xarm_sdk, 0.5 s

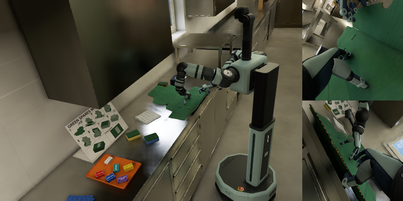R 395 73 951, 25 27 -93, 64 68 37, 30, tips 13 9 91, 13 68 91, 5 37 62, -8 34 55. L 477 188 912, 1 -2 -100, -35 94 -2, 81, tips 12 13 102, 17 -90 104, 3 -91 104, -11 -92 101. Base. Camera -848 1483 1975, 72 -50 -48, -62 -77 -14
right.set_servo_cartesian([395.2, 72.6, 951.1, 158.4, -0.4, 136.8])
right.set_gripper_position(319)
right.move_thumb(13.4, 9.3, 91.1)
right.move_index(13.1, 67.6, 91.3)
right.move_middle(5.1, 36.6, 62.3)
right.move_ring(-8.3, 33.8, 55.4)
left.set_servo_cartesian([477.3, 187.5, 912.2, -178.6, 0.3, -159.5])
left.set_gripper_position(850)
left.move_thumb(12.3, 12.8, 102.3)
left.move_index(17.4, -90.3, 103.7)
left.move_middle(3.4, -90.6, 103.8)
left.move_ring(-10.5, -91.6, 101.3)
base.move(0.0, 0.0, 0.0)

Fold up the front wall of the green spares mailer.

right.set_servo_cartesian([464.0, 97.8, 963.0, 157.9, -0.3, 136.3])
right.set_gripper_position(283)
right.move_thumb(12.7, 12.6, 89.9)
right.move_index(13.1, 67.7, 91.3)
right.move_middle(5.1, 36.6, 62.4)
right.move_ring(-8.4, 34.3, 55.6)
left.set_servo_cartesian([475.4, 190.0, 903.7, -180.1, -0.3, -159.4])
left.move_thumb(13.2, 11.3, 103.1)
left.move_index(17.4, -90.4, 103.7)
left.move_middle(3.3, -92.0, 105.8)
left.move_ring(-10.6, -92.0, 101.6)
base.move(0.0, -0.1, 0.0)
